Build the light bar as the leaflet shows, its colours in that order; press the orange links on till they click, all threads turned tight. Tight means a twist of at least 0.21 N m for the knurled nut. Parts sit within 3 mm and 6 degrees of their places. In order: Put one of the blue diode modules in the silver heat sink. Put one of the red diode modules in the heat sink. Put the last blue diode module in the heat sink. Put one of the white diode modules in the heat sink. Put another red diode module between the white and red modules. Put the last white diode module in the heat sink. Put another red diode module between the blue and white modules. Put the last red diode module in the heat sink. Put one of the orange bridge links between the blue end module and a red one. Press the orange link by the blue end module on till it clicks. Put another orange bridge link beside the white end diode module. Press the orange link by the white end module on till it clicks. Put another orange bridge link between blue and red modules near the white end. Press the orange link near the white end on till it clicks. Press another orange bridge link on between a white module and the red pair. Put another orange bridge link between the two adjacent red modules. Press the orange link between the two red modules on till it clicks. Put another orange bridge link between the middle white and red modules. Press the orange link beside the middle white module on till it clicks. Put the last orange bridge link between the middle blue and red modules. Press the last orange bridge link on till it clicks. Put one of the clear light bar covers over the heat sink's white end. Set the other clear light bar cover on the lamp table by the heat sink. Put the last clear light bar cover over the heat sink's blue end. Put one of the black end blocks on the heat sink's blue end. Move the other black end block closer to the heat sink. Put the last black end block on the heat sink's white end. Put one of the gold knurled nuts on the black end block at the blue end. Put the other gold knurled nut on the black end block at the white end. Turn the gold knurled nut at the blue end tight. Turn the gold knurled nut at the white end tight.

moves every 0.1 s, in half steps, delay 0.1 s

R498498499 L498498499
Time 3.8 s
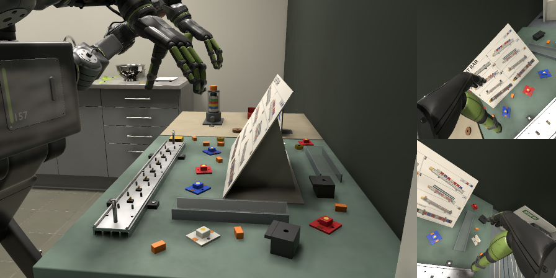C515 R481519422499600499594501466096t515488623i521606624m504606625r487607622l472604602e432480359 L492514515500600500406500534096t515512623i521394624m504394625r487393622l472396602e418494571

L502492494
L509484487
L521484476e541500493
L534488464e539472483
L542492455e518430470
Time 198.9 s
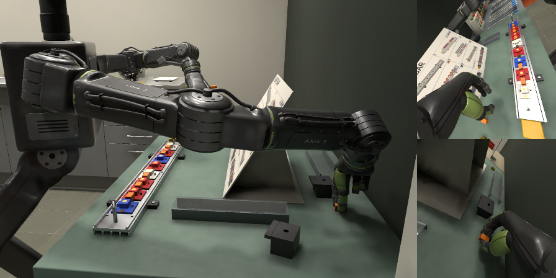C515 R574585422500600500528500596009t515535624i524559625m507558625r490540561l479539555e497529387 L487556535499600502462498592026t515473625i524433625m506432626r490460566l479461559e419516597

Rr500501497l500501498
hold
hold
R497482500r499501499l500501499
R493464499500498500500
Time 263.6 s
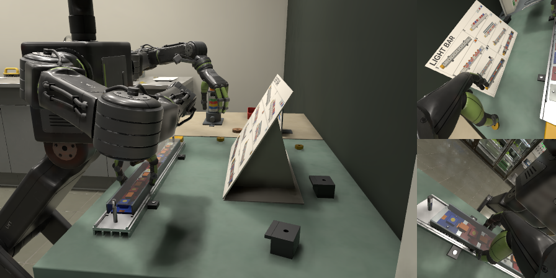C515 R456577439500600500401500512053t515512624i524581626m506581625r490543556l478542551e471526367 L504554545500600500432500573070t514496624i524410625m506410626r490460566l479461559e433514612

R501502496
R501502493
R502500491
R501500490
R501502496
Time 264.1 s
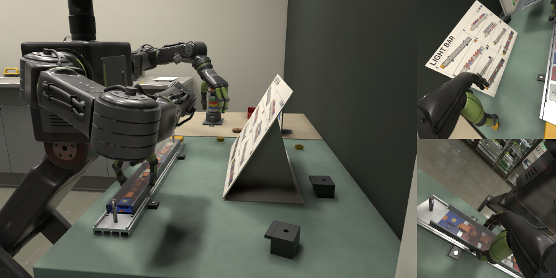C515 R456577438500600500401500512053t514512624i524581626m506581625r490543556l478542551e470526367 L504554545500600500432500573070t514496624i524410625m506410626r490460566l479461559e433514612

R500500503t503514498m500493498
R501500508
R501500508
R501500508
R501500508
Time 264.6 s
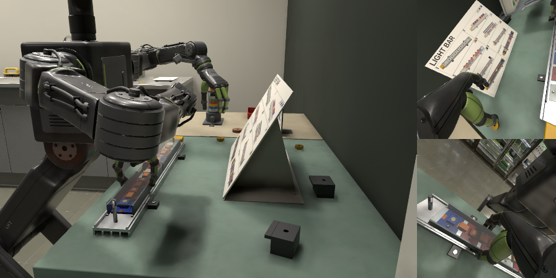C515 R456578439500600500401500511053t516513624i524581626m506581625r490543556l478542551e471527368 L504554544500600500432500573070t514496624i524410625m506410626r490460566l479461559e433514612

R500500503
R500500497
R498500496t499514499m499492499
R498500496500500500500
hold
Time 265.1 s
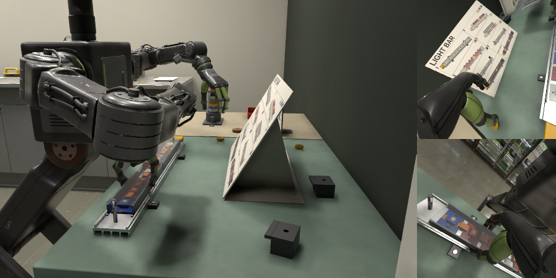C515 R456578439500600500401500511053t516513624i524581626m506581625r490543556l478542551e471527367 L504554545500600500432500573070t514496624i524410625m506410626r490460566l479461559e433514612

hold
Rt500510499i500496499m500494499
Rt500503500i500498500m500498500
Rt500499500i500501500m500501500
Rt500497500i500503500m500503500
R498494499t500495500i500505500m500505500
R498484499t500491500i500509500m500509500r500498503l500498504
R500474500t500493500i500506500m500506500r500497504l500499503
R504468495500502500500t499497500r500499505l501498505
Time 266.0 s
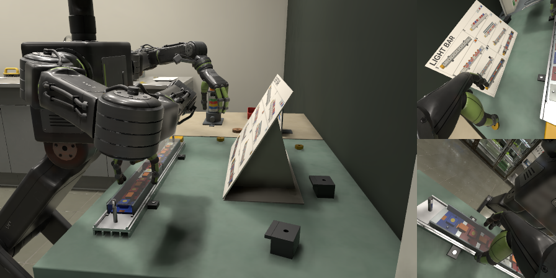C515 R456576439499600500401499511066t516506624i524587626m506587625r490542557l478541551e471526367 L504554545500600500432500573070t514496624i524410625m506410626r490460566l479461559e433514612

R524464481500514500500r500499503
R547464464500528500500l500500502
R563478452500540500500r500500502l500500502
R574492445500546500500r500500502l501499502e446484458
R574498445500550500500r500500502l501499503
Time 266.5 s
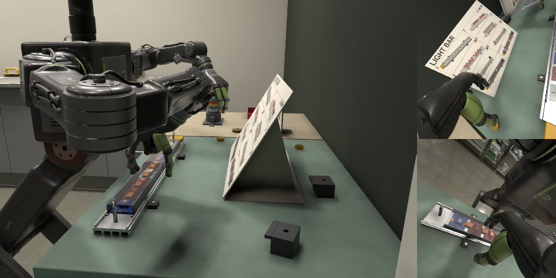C515 R467568431499600500406499535072t515503624i524590626m506590625r490540563l478539557e463521360 L504554544500600500432500573070t514496624i524410625m506410626r490460566l479461559e433514612

R573500447498552499500r500500502
R570500450498552499500r500500502
R570498450498556499500
R568498450498556499500r500500501
R566500452498554499500
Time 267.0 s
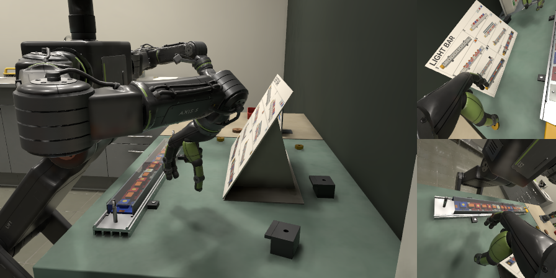C515 R486568419499600500432499573072t515503624i524590626m506590625r490540565l479539559e452520353 L504554544500600500432500573070t514496624i524410625m506410626r490460566l479461559e433513612

R566500454500556497500e479492490
R565500453500556497500
R566498452498556499500
R568498453498554499500
R568498453500554497500
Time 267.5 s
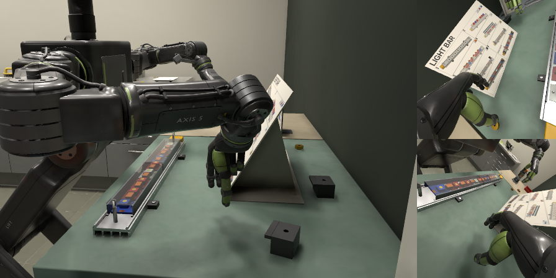C515 R507568404499600500484500599072t515503624i524590626m506590625r490540566l479539560e447519351 L504554544500600500432500573070t514496624i524410625m506410626r490460566l479461559e433513612

R569500451500552497500
R573500450498552499500e510492504
R576500450498550499500
R572504451498544499500
R565512456498536499500
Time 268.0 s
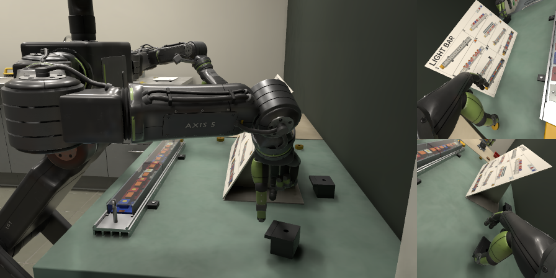C515 R528568390500600500533500594072t515503624i524590626m506590625r490540566l479539560e450518352 L504554544500600500432500573070t514496624i524410625m506410626r490460566l479461559e433514612

R539522473498522499500
R514526491498510499500
R498516499
hold
R497498500
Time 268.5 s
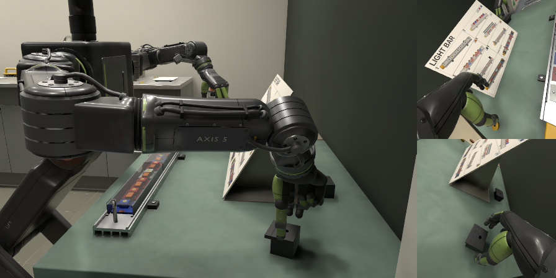C515 R535573385500600499547501588072t515503624i524590626m506590625r490540566l479539560e453520354 L504554544500600500432500573070t514496624i524410625m506410626r490460566l479461559e433514612

hold
hold
R497500503501498498500
R495504506
R493512508
R493518508502498501500
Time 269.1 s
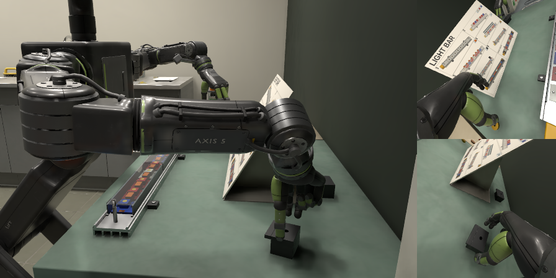C515 R535574386501600500546500589072t515503624i524590626m506590625r490540566l479539560e453521354 L504554544500600500432500573070t514496624i524410625m506410626r490460566l479461559e433514612

R496522505
R499522502
R498516499
R497510500
hold
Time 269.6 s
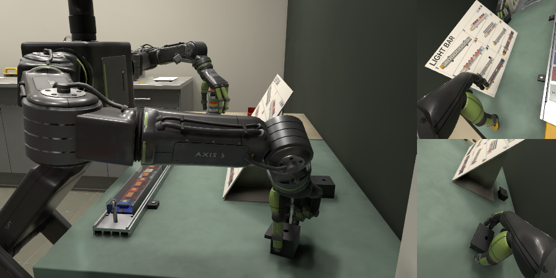C515 R534580387500600501545500589072t515503624i524590626m506590625r490540566l479539560e453523354 L504554544500600500432500573070t514496624i524410625m506410626r490460566l479461559e433514612

hold
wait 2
Rt500505500i500496500m501495500
R498498499
Rt500505500i500496500m500495500
Rt500504500i500496500m500495500
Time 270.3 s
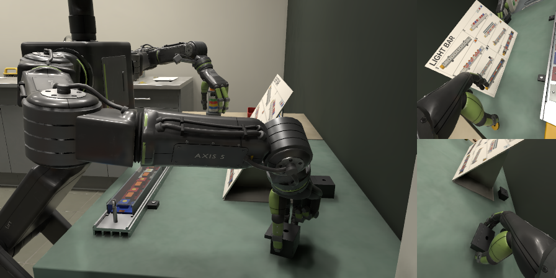C515 R534580387500600500545500589064t515507624i524587626m507586625r490540566l479539560e453523354 L504554544500600500432500573070t514496624i524410625m506410626r490460566l479461559e433514612

Rt500504500i500496500m500495500
Rt500504500i500495500m500495500
Rt500504500i500495500m500495500
Rt500499500i500495500m500501500
Rt500503500i500499500m500499500
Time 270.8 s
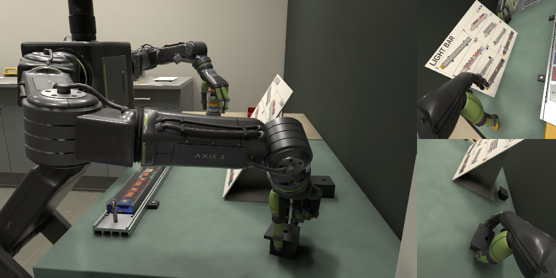C515 R534581387500600501545500589055t515510624i524581626m506581626r490540566l479539560e453523354 L504554544500600500432500573070t514496624i524410625m506410626r490460566l479461559e433514612

Rt501512499i499496499m500495499r500500498l500501498
Rt501520498i499493499m500491498r500500497l501500497
Rt501521497i499490499m500490498r500500497l501500497
Rt501522497i499489499m500488498r500500497l501500497
Rt501521497r500500497
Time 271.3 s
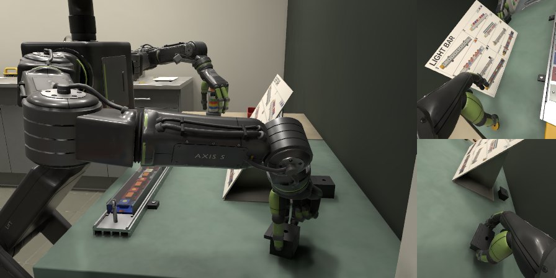C515 R534581387500600500545500589053t515512624i524580625m507580625r490540563l479539557e453523354 L504554544500600500432500573070t514496624i524410625m506410626r490460566l479461559e433514612

Rr500500497l500500498
Rr500500497l500500498
R500490500
R500476500r500501498l500501498
R499450502500510500500e490478494
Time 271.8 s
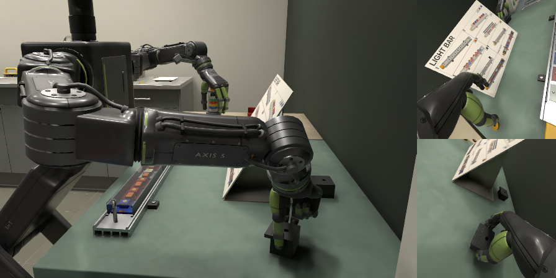C515 R534579387500600501545500589053t515512624i524580625m507580626r491540559l479539553e453523354 L504554544500600500432500573070t514496624i524410625m506410626r490460566l479461559e433514612

R496422502500522500500e475464486
R492404506500534497500m499489497r499501498l500501499e466458481
R485398514500542500500
R479400524500546500500
R471412536500550500500r500502499l500501499
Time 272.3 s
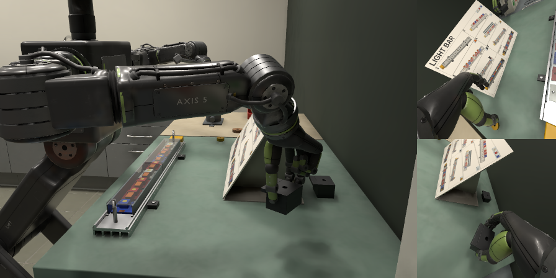C515 R533559388500600500565499576053t515512624i524580625m506580625r490541557l478541552e447514351 L504554544500600500432500573070t514496624i524410625m506410626r490460566l479461559e433513612

R458432551501550498500
R443458565501550498500
R437480572500548500500
R438496574502542501500
R450506560503532500500
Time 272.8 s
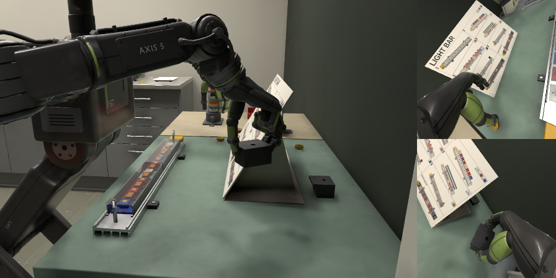C515 R518544405501600499594499535053t515512624i524580625m506580625r490543556l478542551e438509348 L504554544500600500432500573070t514496624i524410625m506410626r490460566l479461559e433513612

R470514537502518501500e506490502
R484514518502508501500
hold
hold
R500498500
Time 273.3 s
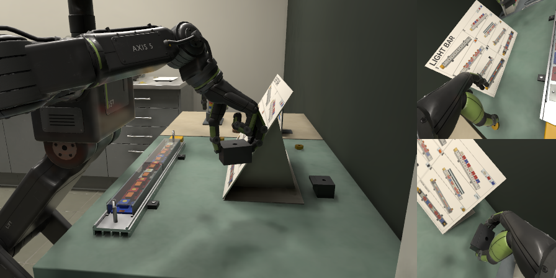C515 R512547412501600500597499523053t515512624i524580625m506580625r490543556l478542551e439507348 L504554544500600500432500573070t514496624i524410625m506410626r490460566l479461559e433513612

hold
B497501496
B488504484
B477508467
B466512452
B458515441
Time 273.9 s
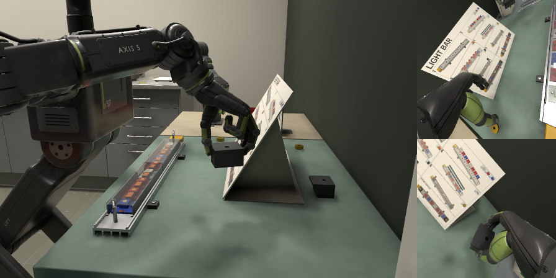C515 R508548410500600501598500520053t515512624i524580625m506580625r490543556l478542551e427507350 L504554542500600500434500575070t514496624i524410625m506410626r490460566l479461559e435513614

B454516436
B455516437
B460515442
B467513452
B477509467
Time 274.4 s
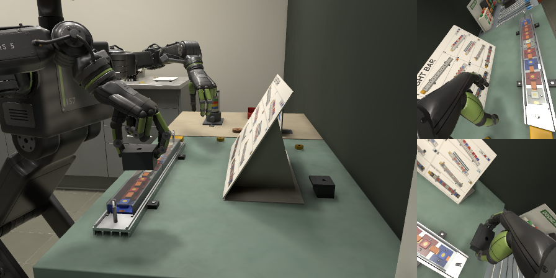C515 R467547404501600500600499497053t515512624i524580625m506580625r490543556l478542551e375507363 L492553533501600500453500588070t514496624i524410625m506410626r490460566l479461559e444513618

B489504484
hold
hold
hold
hold
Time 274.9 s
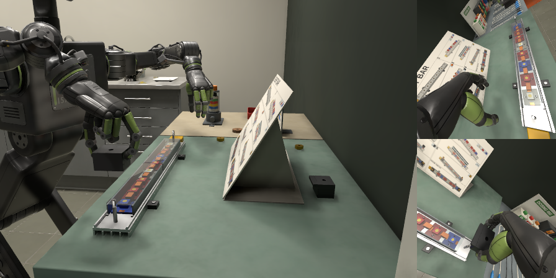C515 R454547403501600500599499489053t515512624i524580625m506580625r490543556l478542551e363507368 L490554530500600500461500592070t514496624i524410625m506410626r490460566l479461559e447513618

L495496503500500500500
hold
R497498500500502500500
Rt500522497
hold
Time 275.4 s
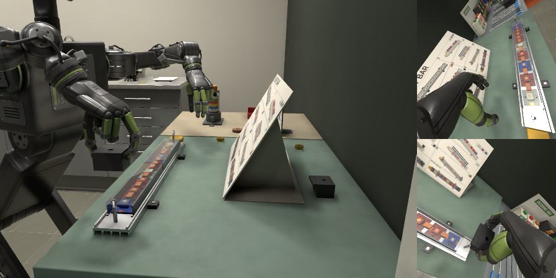C515 R453547404501600500599499489053t515512624i524580625m506580625r490543556l478542551e362507368 L490554531500600500461500592070t514496624i524410625m506410626r490460566l479461559e447513618

hold
R497506500
R494518498
R494542498
R498566499500498500500
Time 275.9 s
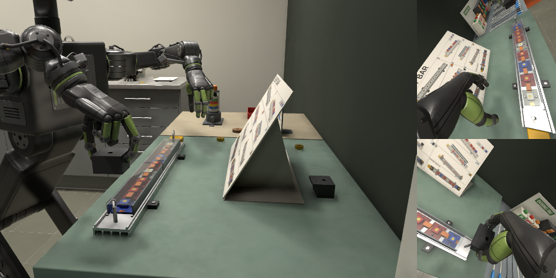C515 R453548403501600500599499488053t514512624i524580625m506580625r490543556l478542551e362508368 L490554530500600500461500592070t514496624i524410625m506410626r490460566l479461559e447513618

R498562499
R498542499
R499520502
R499506502
hold
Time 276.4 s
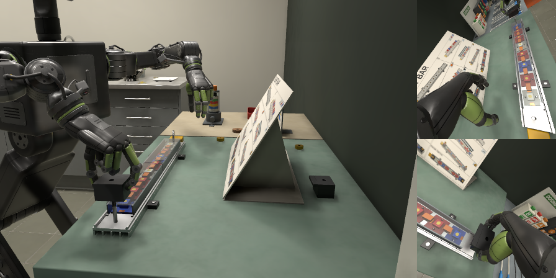C515 R453562403501600500599500489053t514512624i524580625m506580625r490543556l478542551e361512368 L490554530500600500461500592070t514496624i524410625m506410626r490460566l479461559e447513618

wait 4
R501498498
hold
hold
hold
R497498503
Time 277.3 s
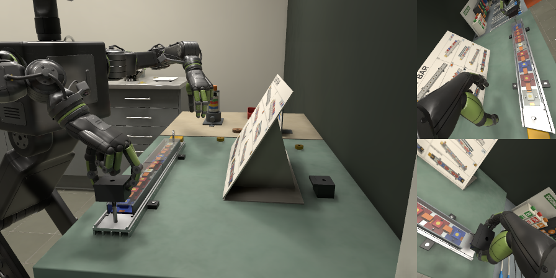C515 R453562403501600500599499489053t514512624i524580625m506580625r490543556l478542551e361512368 L490554530500600500461500592070t514496624i524410625m506410626r490460566l479461559e447513618

R496498507500498500500
R498502506500496500500
R499506502
R500510500
R499510502
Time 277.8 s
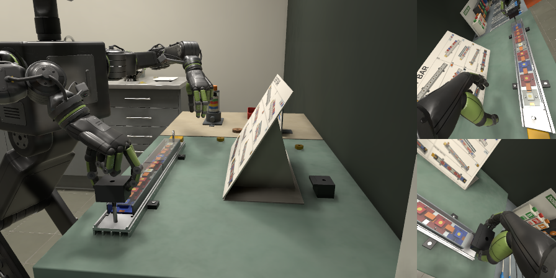C515 R453563404500600500600500491053t514512624i524580625m506580625r490543556l478542551e361513368 L490554530500600500461500592070t514496624i524410625m506410626r490460566l479461559e447513618

R499510502t502522497
R498510499
R498508499
R498508499
R500510500
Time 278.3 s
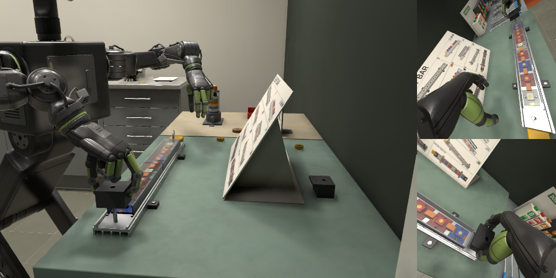C515 R452567404501600500600499491053t514512624i524580625m506580625r490543556l478542551e361514368 L490554530500600500461500592070t514496624i524410625m506410626r490460566l479461559e447513618

R500510500
R500510500
R498510499
R498510499
R500510500
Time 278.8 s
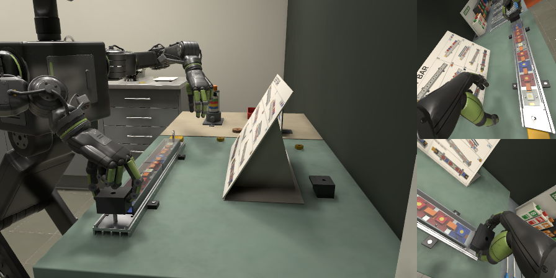C515 R452570404501600500600500491053t515512624i524580625m506580625r490543556l478542551e362515368 L490554530500600500461500592070t514496624i524410625m506410626r490460566l479461559e447513618

R499510502
R499508502
R498510499
R500510497
R498510496
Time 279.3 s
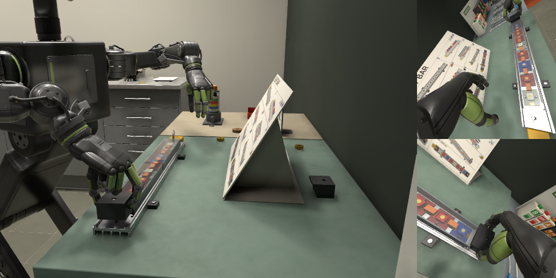C515 R452573404500600500600500491053t515512624i524580625m506580625r490543556l478542551e362516368 L490554530500600500461500592070t514496624i524410625m506410626r490460566l479461559e447513618

R498508499
R498508499
R498510499
R498510499
R498510499e503498500
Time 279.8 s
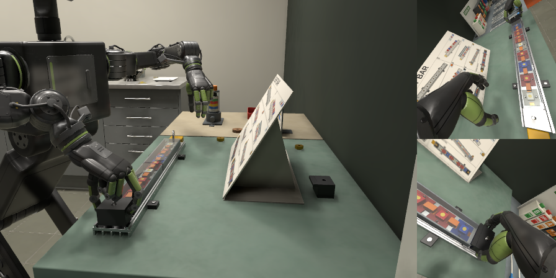C515 R452576404501600500600500491053t515512625i524580625m506580625r490543556l478542551e362517368 L490554530500600500461500592070t514496624i524410625m506410626r490460566l479461559e447513618

R498508499e503494500
hold
hold
R498500499
hold
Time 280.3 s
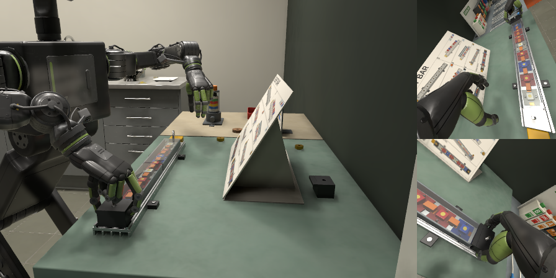C515 R452577404501600501600500490053t515512624i524580625m506580625r490543556l478542551e362516368 L490554531500600500461500592070t514496624i524410625m506410626r490460566l479461559e447513618

hold
R498500499
R498498499
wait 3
R500500500t500521497m500490498
R498504499t500510499i500495500m500495499
R498506499t500499500i500501500m500501500
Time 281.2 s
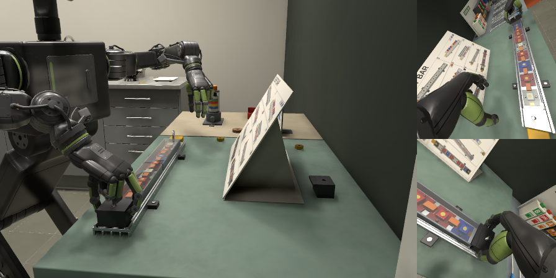C515 R452576404500600500600500490053t515512624i524580625m506580625r490543556l478542551e362516368 L490554530500600500461500592070t514496624i524410625m506410626r490460566l479461559e447513618

Rt500498500i500502500m500502500
Rt500496500i500504500m500504500
R498494499t500491500i500510500m500510500r500498502l500499502
R500482500t500493500r500499504l500499503
R500472500t500496500i500505500m500505500r500498507l501498506
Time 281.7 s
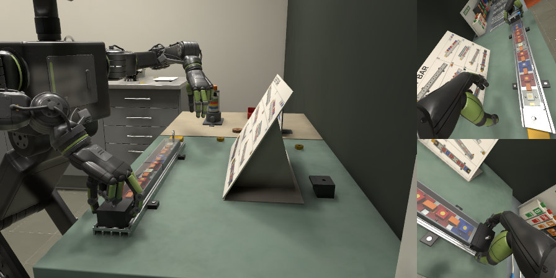C515 R452576403500600501600500490068t515505625i524588626m506588625r490542557l478541552e362516368 L490554530500600500461500592070t514496624i524410625m506410626r490460566l479461559e447513618

R499464502l500499504
R500436500r500500504l500500502
R501410498t500501500r500500502l500500502
R500396500r500500502
R499390502
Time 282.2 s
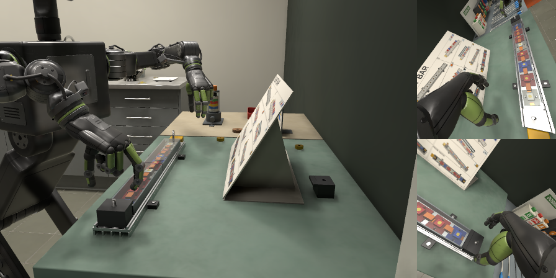C515 R453560403501600500600499491072t515503624i524591626m506590625r490541564l478540557e361512368 L490554530500600500461500592070t514496624i524410625m506410626r490460566l479461559e447513618

R500392500r500500502l501500501e510462504
R500402500r500499501l501500501e510462504
R498428499
R498458499l500499501
R500480500
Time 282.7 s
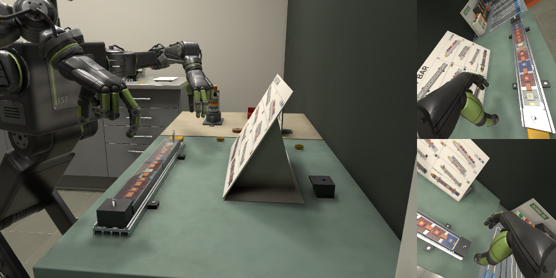C515 R452535403501600500600499491072t515503624i524591626m506590625r490540566l479540559e363504369 L490554530500600500461500592070t514496624i524410625m506410626r490460566l479461559e447513618

R500494500
R498498499
hold
hold
B501499506
B504497518
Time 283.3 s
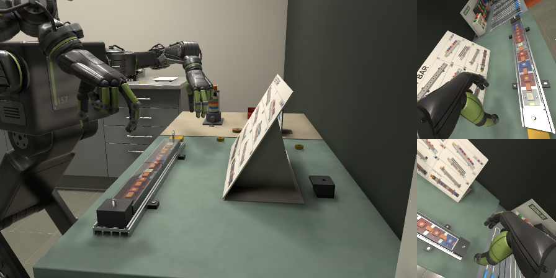C515 R452534404500600500600500491072t515503624i524591626m506590625r490540566l479539559e363503369 L490554530500600500461500592070t514496624i524410625m506410626r490460566l479461559e447513618

B507495531
B510493541
B512491551
B514490560
B516489567
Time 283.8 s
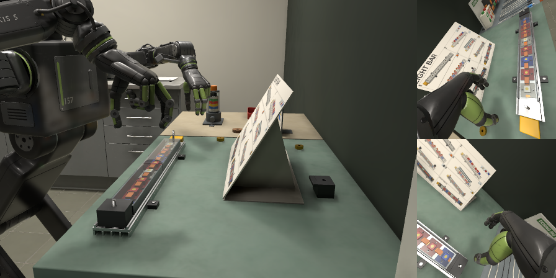C515 R469534410501600500600499506072t515503624i524591626m506590625r490540566l479539559e382503363 L487554541500600500447500585070t514496624i524410625m506410626r490460566l479461559e434513621

B517489571
B518488575
B518488575
B518488574
B517489571
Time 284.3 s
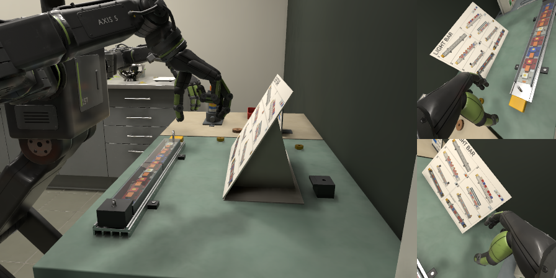C515 R497534428500600500594500533072t515503624i524591626m506590625r490540566l479539559e426503358 L478554558500600500426500567070t514496624i524410625m506410626r490460566l479461559e405513621

B515490564
B513491557
B511492549
B509494538
B506495527
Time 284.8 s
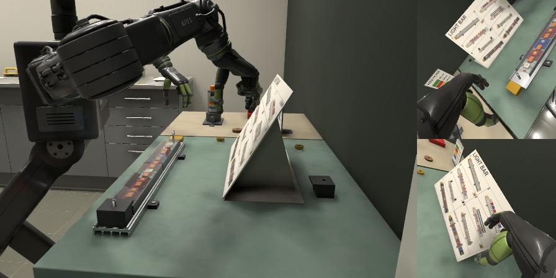C515 R516534447500600500584500554072t515503624i524591626m506590625r490540566l479539559e464503365 L468554571500600500413500549070t514496624i524410625m506410626r490460566l479461559e381513614

B503497515
hold
hold
hold
hold
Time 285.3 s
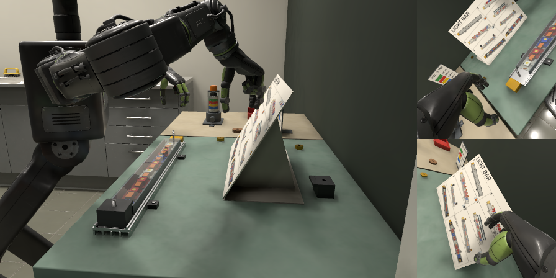C515 R518534451500600500582500557072t515503624i524591626m506590625r490540566l479539559e472503367 L465554572500600500411500545070t514496624i524410625m506410626r490460566l479461559e376513612

hold
R499500486501498498500
R497502470501496498500
R492504445504492498500
R492508424505488497500
